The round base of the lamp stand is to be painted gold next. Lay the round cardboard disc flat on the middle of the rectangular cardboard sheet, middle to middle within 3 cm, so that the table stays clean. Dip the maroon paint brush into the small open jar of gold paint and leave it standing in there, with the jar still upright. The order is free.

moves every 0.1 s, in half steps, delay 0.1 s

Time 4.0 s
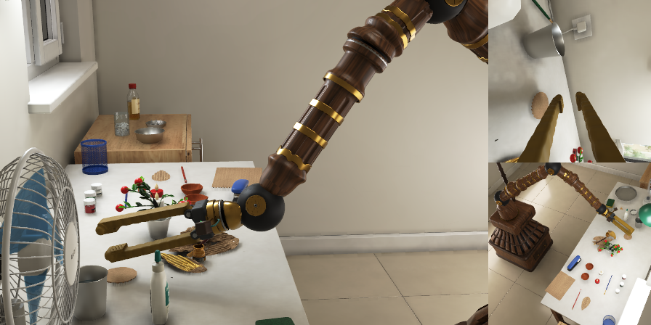C516 R432630554404527513474404503036

R499500502499500502500
hold
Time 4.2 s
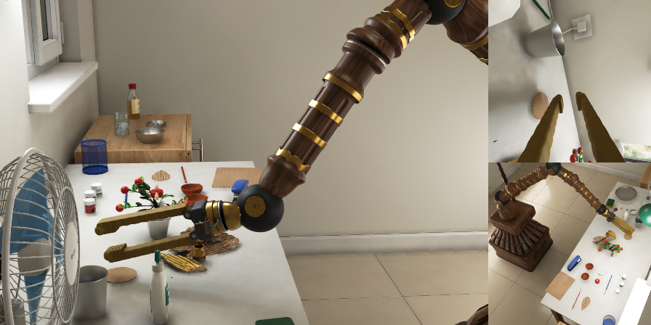C516 R432630554404526513474404503036

hold
R500500500
R497506500
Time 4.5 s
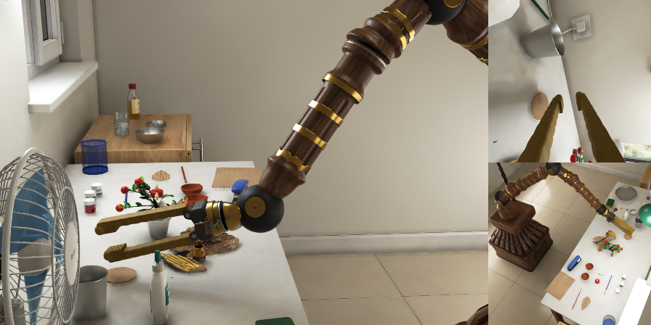C516 R432630554404526512474403504036

R492516501
R486528502
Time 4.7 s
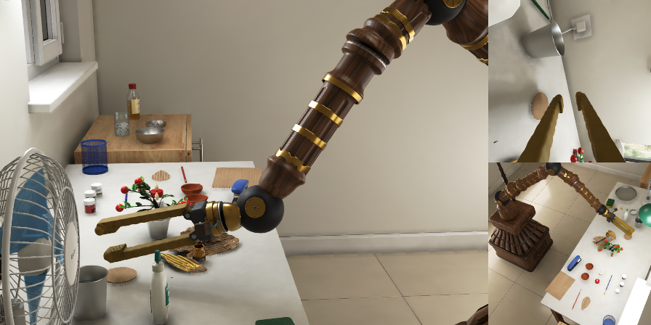C516 R431631554404526512474403504036

R484536501
R489532502
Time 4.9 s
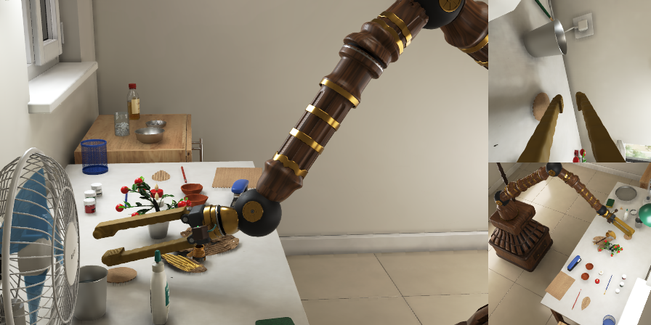C516 R430633554404526513474403504036

R494522501
R497516500
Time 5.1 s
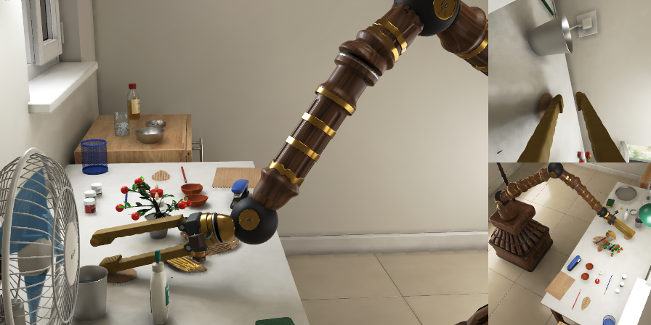C516 R429637554404526513474403504036

R500510500
R507506498
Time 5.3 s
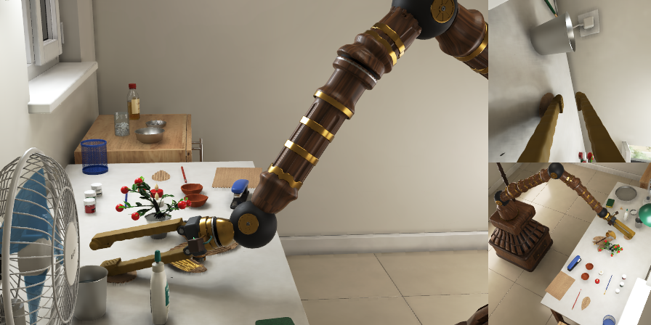C516 R428639555404526512474403504035

R513506492
R526506485500498500500
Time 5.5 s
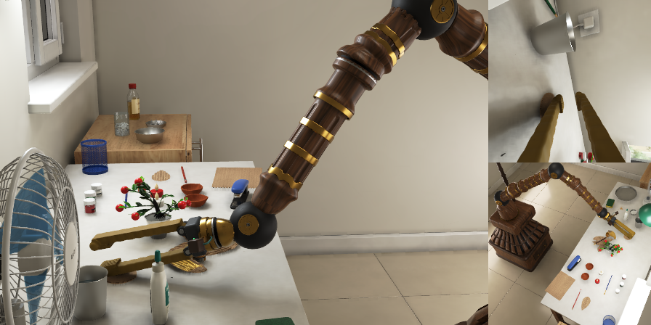C516 R429639554404526512475403504034

R537506477
R543506475500496497500
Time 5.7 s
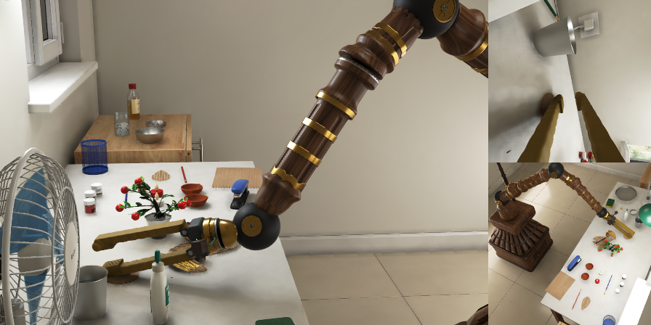C516 R431639553404525512475403503034

R547506477
R548506478501496498500
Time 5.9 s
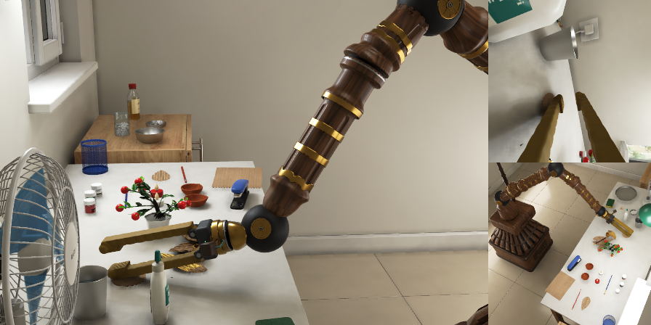C516 R435639550404525511475403503034

R548506478
R550506480498496499500
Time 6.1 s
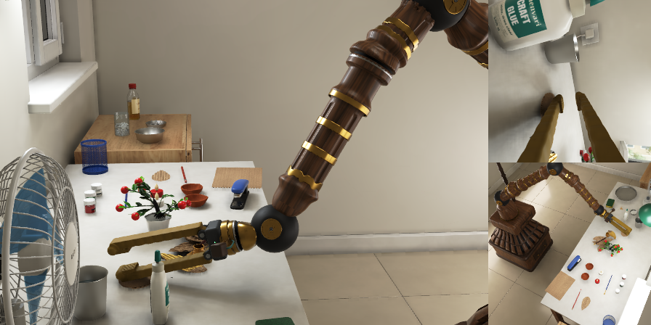C516 R440639548404525510475403502034

R551506481
R551506485500496497500
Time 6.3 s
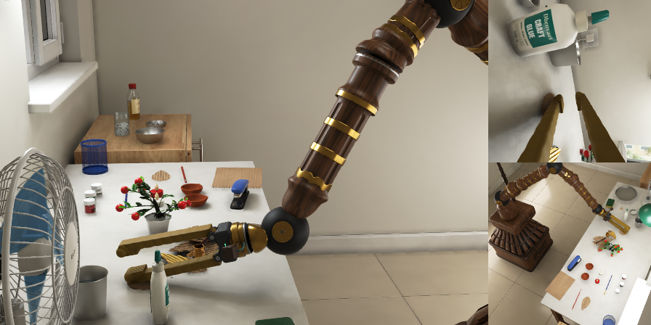C516 R445639546403525508475403502034

R551506485
R551506488500496497500
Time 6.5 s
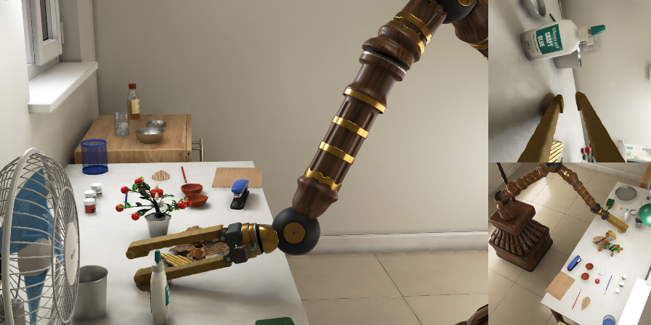C516 R450639544403525507475403502034

R552508486
R552508491501496498500
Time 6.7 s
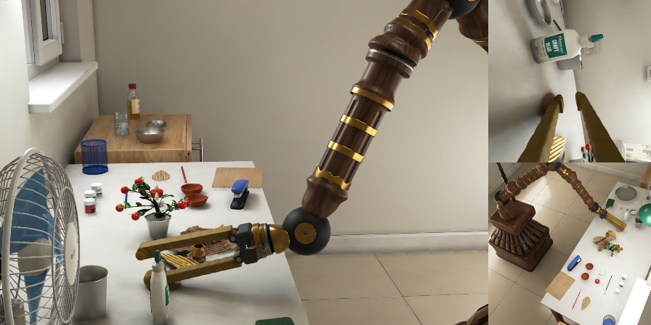C516 R455639543403525506475403502034

R553506492
R555506496500498497500
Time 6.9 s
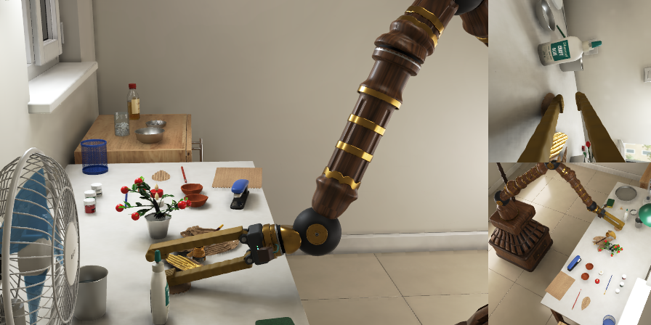C516 R460639541403525504475403501033

R555506496500498497500
R554506498500496497500
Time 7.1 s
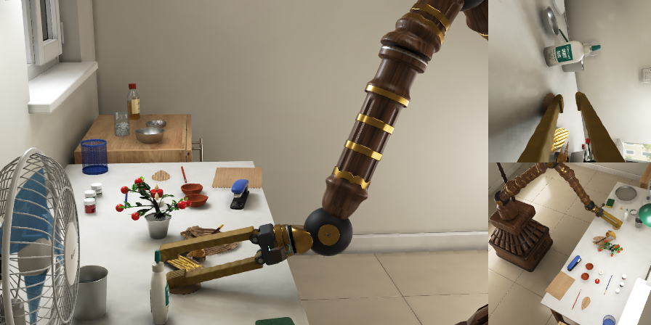C516 R465639541403525504475403501034

R553506499
R552506501501496498500
